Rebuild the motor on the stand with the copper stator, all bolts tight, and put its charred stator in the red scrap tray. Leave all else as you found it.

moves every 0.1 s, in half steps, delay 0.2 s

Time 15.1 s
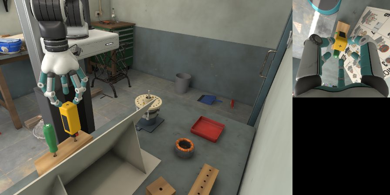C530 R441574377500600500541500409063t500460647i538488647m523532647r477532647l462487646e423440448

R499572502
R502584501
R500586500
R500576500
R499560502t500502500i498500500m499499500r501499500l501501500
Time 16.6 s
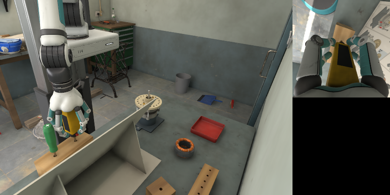C530 R441605377503600499540498409053t500465647i532489646m520528647r480528647l466489647e428453426

Rt500512494i486504493m492488493r508488493l517505492
Rt500524487i471509481m483477482r517477482l532510481
Rt500531482i463511473m478470474r522470474l540513472
Rm479472476
R502500501499500497500m480472476r521472476
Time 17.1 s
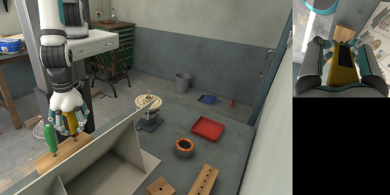C530 R441605378502600500540499409040t500469646i527492646m515521645r484521645l470490646e428453426

Rr521473476
Rl537514473
Rl537515473
hold
hold
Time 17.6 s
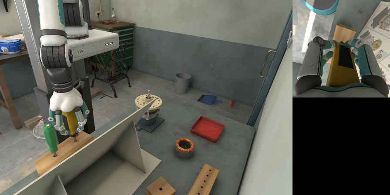C530 R441605378502600500540499408039t500470646i526492645m515521645r484521645l471489646e428453426

hold
hold
hold
hold
R502488501
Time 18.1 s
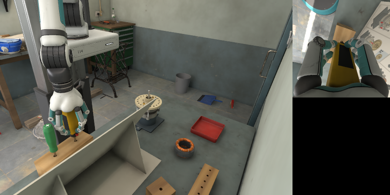C530 R441605378502600500540499408039t500470646i526492645m515521645r484521645l471490646e428453426

R502472501i464510474r522473477l537515473
R500444500
R500422500
R501412503
R503414508
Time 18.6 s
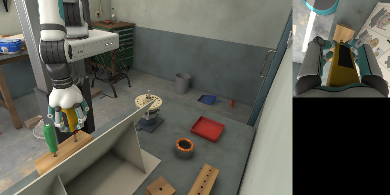C530 R441598378502600500540499409039t500470646i526491645m516521645r484521645l471490646e426448433

R514426526
R525438548
R537448567
R543456578
R551464581502500501500
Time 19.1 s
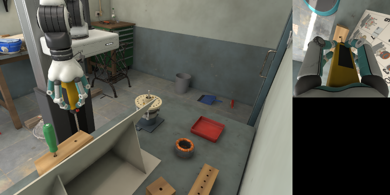C530 R445579385503600499540498409039t500470646i526492645m516521645r485521645l471490646e424439452

R555468581
R558472578
R561474576
R566476574
R570480569502500501500
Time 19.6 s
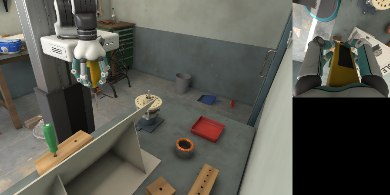C530 R460570406502600499540498408039t500470646i526491645m516521645r485521645l471490646e421435469

R573482566
R577484563
R580486560i464510473m480472477r522474477l537516472
R584488555
R587492552
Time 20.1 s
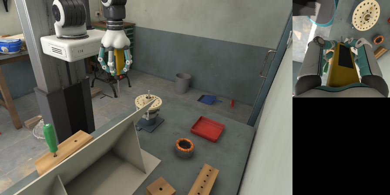C530 R479566424501600499540499408039t500470646i526491645m516521645r485521645l471490646e422435473

R589496548503500499500
R590502545
R588508540
R574518530
R556526521
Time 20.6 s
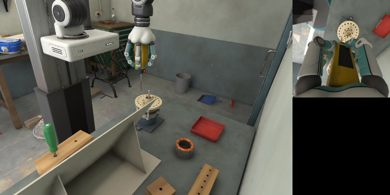C530 R503566437500600500540499408039t500470646i526491645m516521645r485522645l471491646e434437470

R530528511
R509524504500500500500
R498512499
R496502499
hold
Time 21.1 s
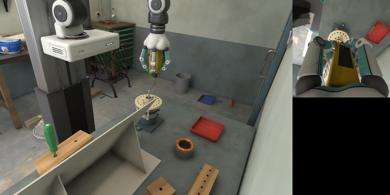C530 R514573441500600500540500408039t500470646i526491645m516521645r485522645l471491646e444440467

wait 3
R498496499
R497496497
hold
hold
Ri463510473m480472478r521474479
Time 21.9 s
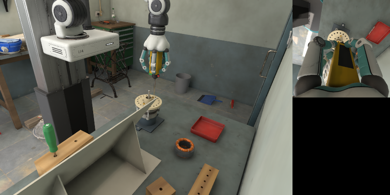C530 R514573441500600500540500408039t500470646i526491645m516521645r485522645l471491646e444440467

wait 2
R496502499502500501500
R495506496504500501500
R495508496
R495508496
R494510498499500502500
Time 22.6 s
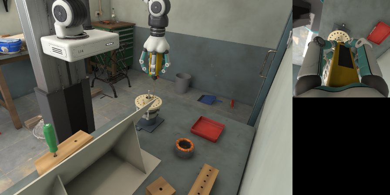C530 R513575441499600501540501408039t500470646i526492645m516521645r485522645l471491646e446441466

R496510499
R496516499
R494520498500500500500
R496522499i465512474m479472475r521471475l537512474
hold
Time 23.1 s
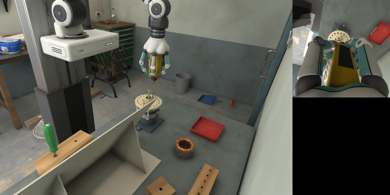C530 R513575441499600502540502408039t500470646i526491645m516521645r485521645l471490646e447441466

hold
hold
R495522502
hold
hold
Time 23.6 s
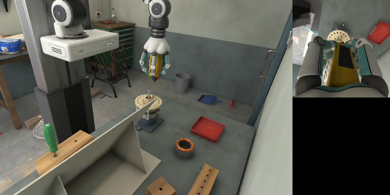C530 R513575441499600501540502408039t500470646i526492645m515521644r484521645l471489645e447441466

R498518499
R497510503
R493502502
R496494499
R498488499
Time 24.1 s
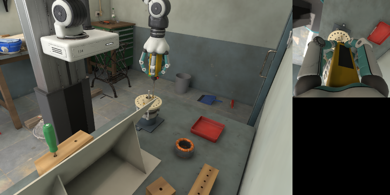C530 R513575441498600501540502408039t500470645i526492645m515521644r484521645l471489645e446441466

R498482499
hold
R496492499
hold
hold
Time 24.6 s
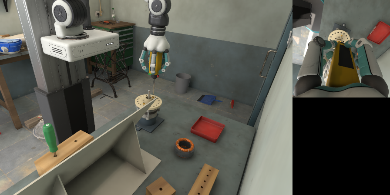C530 R513573440499600501540502408039t500470645i526492645m515521644r484521645l471489645e445441467

hold
R496504499
R494512498
R496514499
R496512499
R496514499
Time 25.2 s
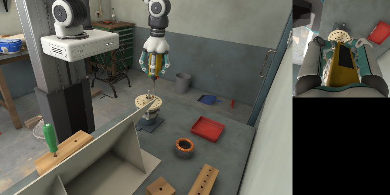C530 R513575440499600501540502408039t500470645i526492645m515521644r484521645l471489645e446441466

R496520499
hold
hold
R496520499
hold
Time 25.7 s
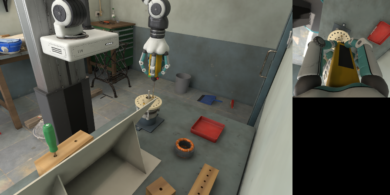C530 R513576440499600501540502408039t500470645i526492645m515521644r484521645l471489645e447441466

hold
hold
hold
hold
hold
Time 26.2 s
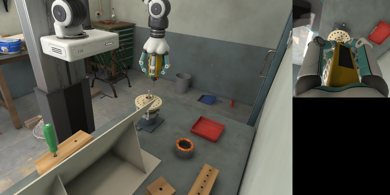C530 R513575440499600501540502408039t500470645i526492645m515521644r484521645l471489645e447441466

hold
hold
R496522500
hold
hold
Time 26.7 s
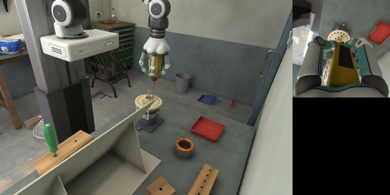C530 R513575440499600501540501408039t500470645i526492645m515521644r484521645l471489645e447441466

hold
hold
hold
hold
hold
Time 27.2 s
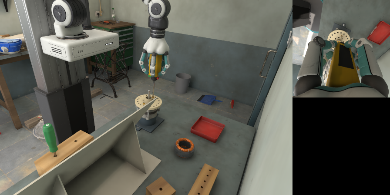C530 R513575440499600501540501408039t500470645i526492645m515521644r484521645l471489645e447441466

hold
hold
hold
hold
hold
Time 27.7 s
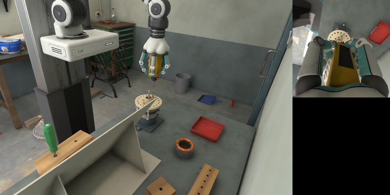C530 R513575440499600501540501408039t500470645i526492645m515521644r484521645l471489645e447441466

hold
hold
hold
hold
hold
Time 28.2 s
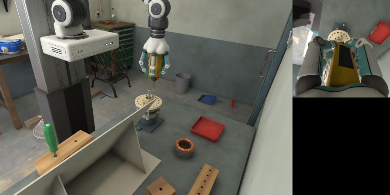C530 R513575440499600501540501408039t500470645i526492645m515521644r484521645l471489645e447441466

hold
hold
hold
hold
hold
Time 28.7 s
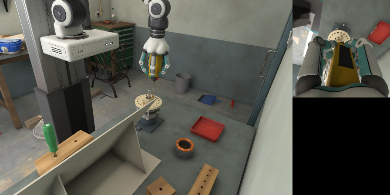C530 R513575440499600501540501408039t500470645i526492645m515521644r484521645l471489645e447441466

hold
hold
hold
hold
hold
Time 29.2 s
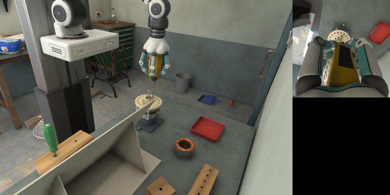C530 R513575440499600501540501408039t500470645i526492645m515521644r484521645l471489645e447441466

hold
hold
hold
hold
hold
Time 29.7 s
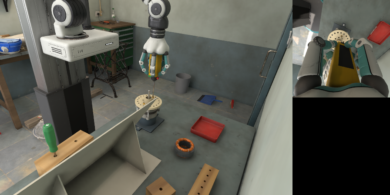C530 R513575440499600501540501408039t500470645i526492645m515521644r484521645l471489645e447441466

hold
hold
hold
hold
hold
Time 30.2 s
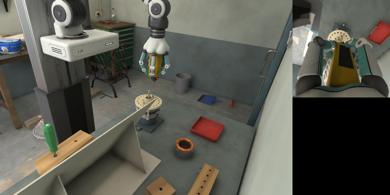C530 R513575440499600501540501408039t500470645i526492645m515521644r484521645l471489645e447441466

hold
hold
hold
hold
R496514500
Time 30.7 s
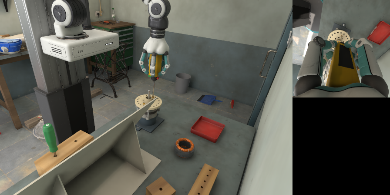C530 R513575440499600501540501408039t500470645i526492645m515521644r484521645l471489645e447441466

R496504500
R496490499
R494476500
R484470498
R467476498
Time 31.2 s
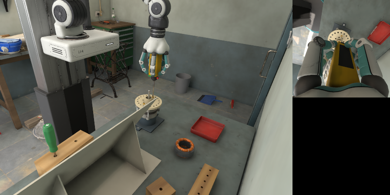C530 R513574440498600501540502408039t500470645i526492645m515521644r484521645l472489645e445441466

R447486493
R437494485
R453498467
R477498448
R499498440
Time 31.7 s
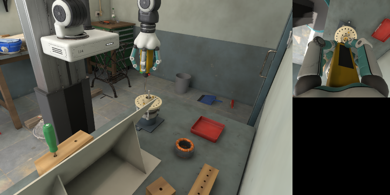C530 R501571437499600501540502408039t500470645i526492645m515521644r484521645l472489645e436438468

R510500444
R509506465
R501510485
R497506497498500499500
hold
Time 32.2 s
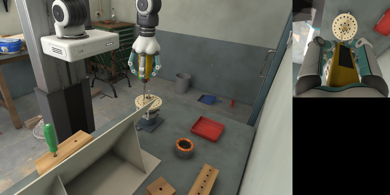C530 R503572425499600502540502408039t500470645i526492645m515521644r484521645l472489645e440440463

hold
hold
hold
R498506499
R498514499
R498514499
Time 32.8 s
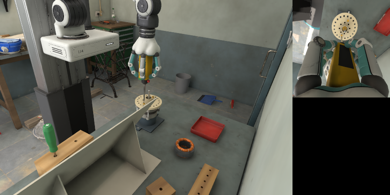C530 R503573425499600501540501408039t500470645i526492645m515521644r484521645l472489645e441440463

R497512501
R497512501
R498514499498500499500
R498516499
hold
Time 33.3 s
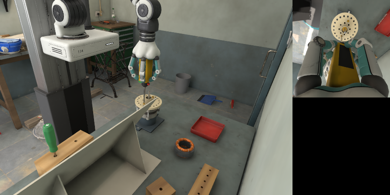C530 R503576425499600500540501408039t500470646i526492645m515521644r484521645l471489645e443441462

R496516499
hold
hold
hold
hold
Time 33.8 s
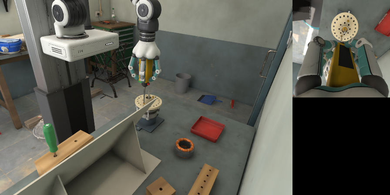C530 R503576426499600500540501408039t500470645i526492645m515521644r484521645l471489645e443441462

hold
hold
hold
hold
hold
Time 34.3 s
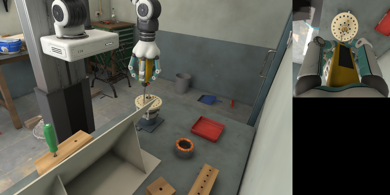C530 R503576426499600500540501408039t500470645i526492645m515521644r484521645l471489645e443441462

hold
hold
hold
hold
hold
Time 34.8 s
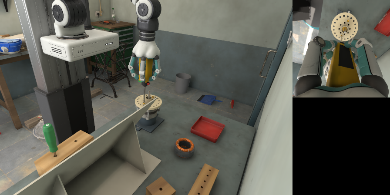C530 R503575426499600500540501408039t500470645i526492645m515521644r484521645l471489645e443441462

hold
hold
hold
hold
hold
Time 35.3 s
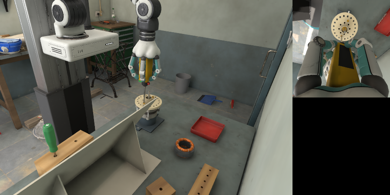C530 R503575426499600500540501408039t500470645i526492645m515521644r484521645l471489645e442441462

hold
R498512499
R496500499
R496484499
R494468498
